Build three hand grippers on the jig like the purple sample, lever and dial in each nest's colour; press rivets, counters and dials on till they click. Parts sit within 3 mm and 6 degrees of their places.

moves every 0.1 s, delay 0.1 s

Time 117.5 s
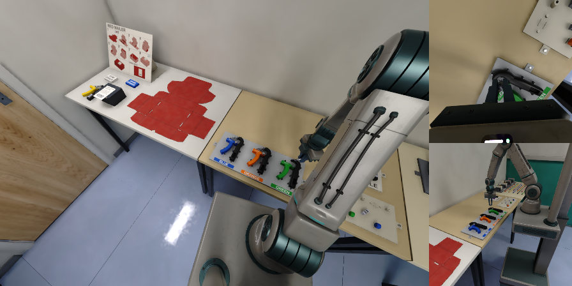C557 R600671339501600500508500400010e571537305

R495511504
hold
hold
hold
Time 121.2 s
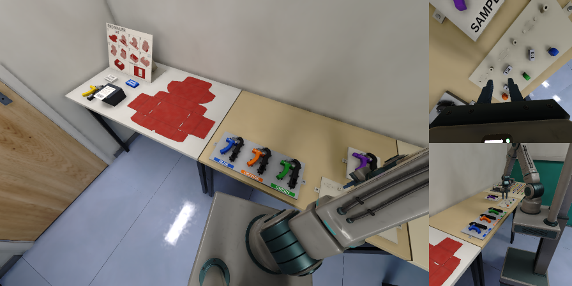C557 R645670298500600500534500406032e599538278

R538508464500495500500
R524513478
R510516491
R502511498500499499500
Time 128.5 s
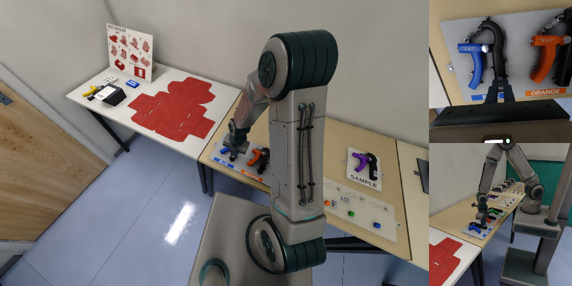C557 R524679349500600501589500454011e533540314

R500510500
R500506500
R500504500
R500502500
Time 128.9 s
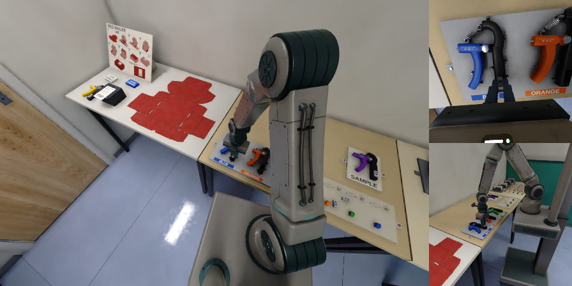C557 R524678348500600500589500454011e534540313

hold
hold
R500502500500500500510
R500502500500500500507
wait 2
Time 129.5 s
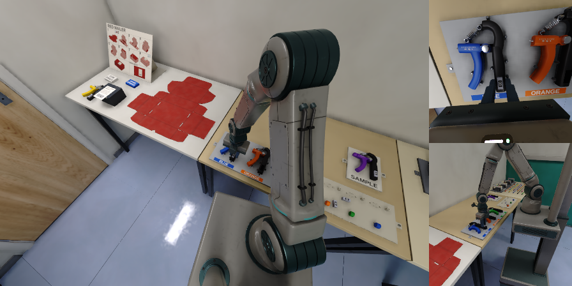C557 R524679348500600500589500454018e534540313

hold
hold
R500492500
R503484498500500500514
R518480490500499500500
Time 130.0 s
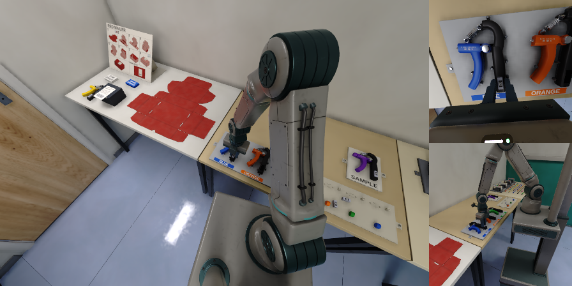C557 R524678348500600500589500454018e534539312

R536482481
R550489474499498500500
R556496470499497500500
R558500469500497500500
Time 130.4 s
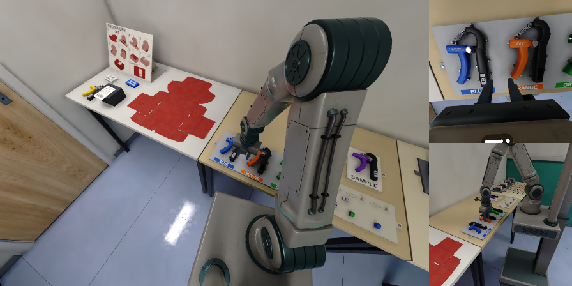C557 R537671341500600500589500455032e543532304

R559500468500497500500
R559500468500497500500
R558500468500497500500
R558500468499497499500
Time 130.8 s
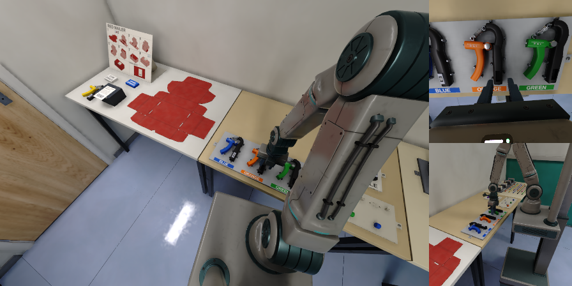C557 R562671328500600501591501460032e559529297

R559500468499497499500
R559500469499497500500
R559500469500497500500
R560500469500497499500
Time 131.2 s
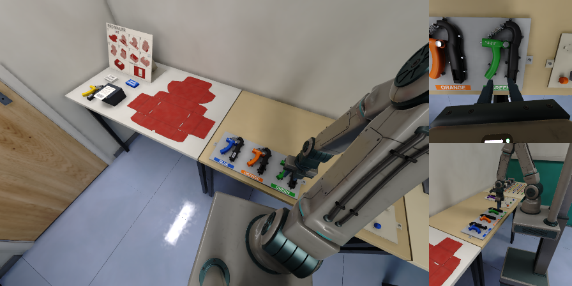C557 R587671315500600500593500464032e574529288

R559500468500497499500
R559500468499497500500
R558500469499497500500
R555504471
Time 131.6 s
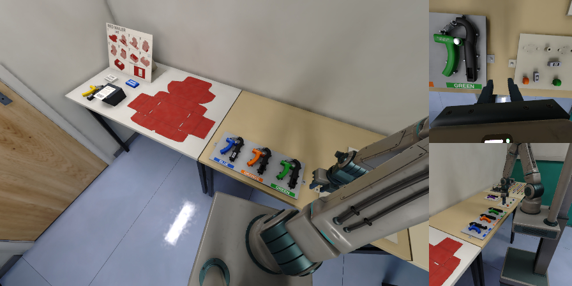C557 R612671302500600500595500468032e588531277

R548508474500498499500
R531513483
R513515492
R503511499
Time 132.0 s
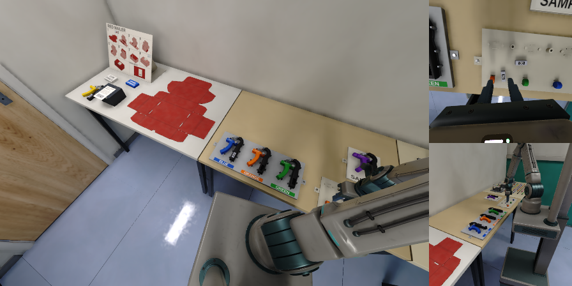C557 R631674292500600500596500471032e599536269

hold
R500500500
hold
hold
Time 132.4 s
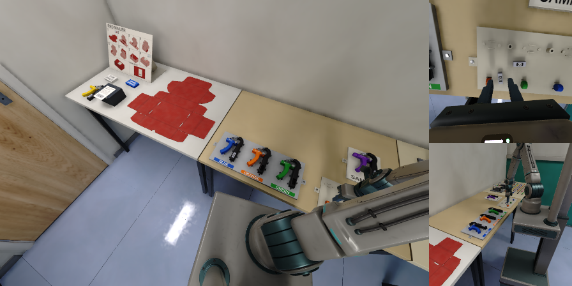C557 R632677291500600500596500471032e602538270

hold
hold
R500499500
hold
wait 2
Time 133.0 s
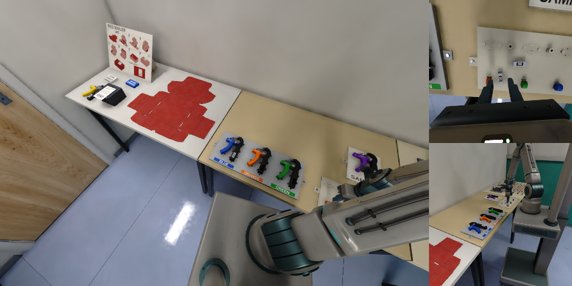C557 R632676291500600500596500471032e602538270

R500506500500500500489
R500512500
R500514500
R500513500501500500500
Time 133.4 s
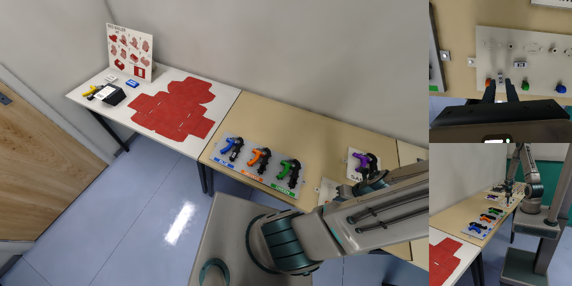C557 R632679291500600500596500471021e603539271

R500509499
R501505499
R500502500
hold
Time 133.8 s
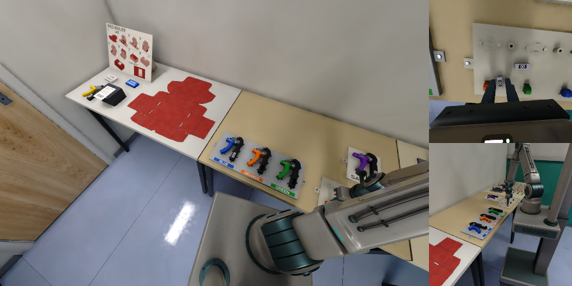C557 R632683291500600501596500471021e606542272

hold
R500500500500500500479
hold
hold
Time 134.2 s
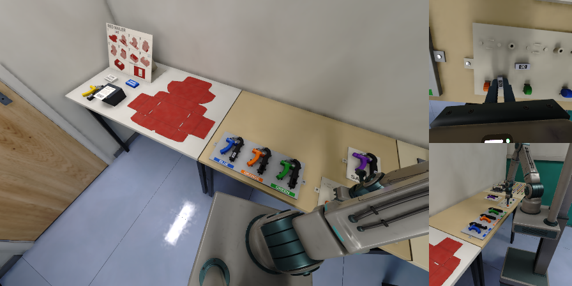C557 R632683291500600501596500471011e607542272

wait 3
R500491500
R498481502
R485471508500501500500
R469469516500502500500
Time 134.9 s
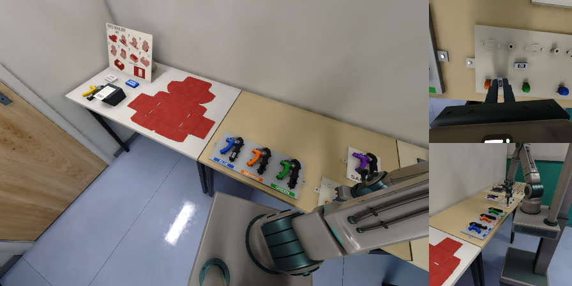C557 R632679291500600501596500471011e604539271

R453479525500503500500
R444492531500504501500
R440499533500505501500
R440500533500505500500
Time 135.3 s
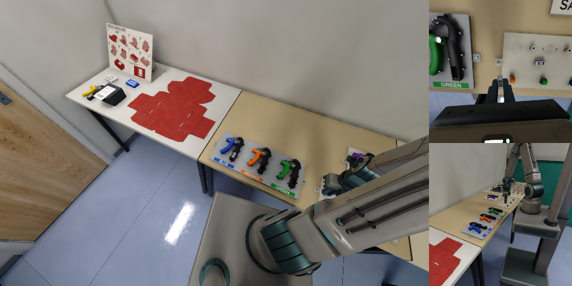C557 R614670300500600501594500467011e589531276

R439500533500504500500
R439500533500504500500
R439500533500504501500
R439500533500504501500
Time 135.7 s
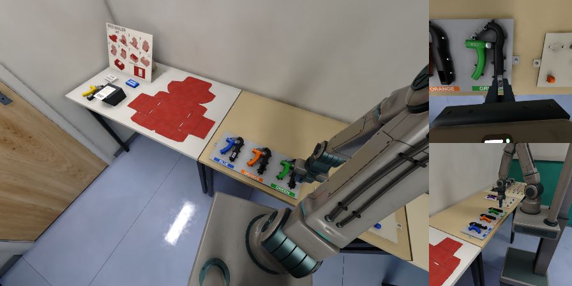C557 R589670314501600500592499461011e574529288

R441500532501504500500
R447501530501503500500
R461504522500502501500
R477507513500502501500
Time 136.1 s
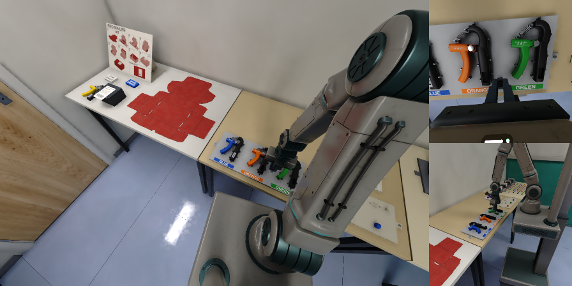C557 R564671327501600500590499455011e558529297

R491505505
R497501501
hold
hold
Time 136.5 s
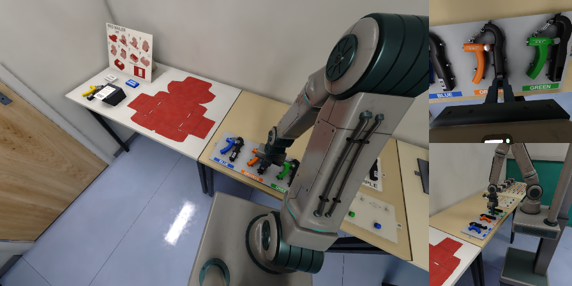C557 R558672331500600500589500454011e555531301

R500506501
R500511501500501500500
R500512501
R500509500
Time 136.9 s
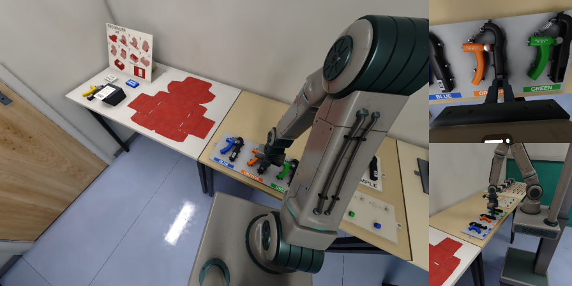C557 R558675331500600500588500453011e555532303

R500508500
R500507500
R500504500
R500501500
